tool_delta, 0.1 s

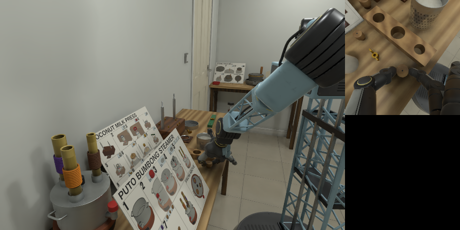R 177 573 907, -14 86 49, 96 0 28, 28, tips 0 -27 175, 30 121 161, 0 24 177, -30 122 159. Base. Camera 605, 0 34 94, 100 1 0

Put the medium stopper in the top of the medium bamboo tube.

R509500483502500497484t500511497i500492506m500483495r500492506 B500500500
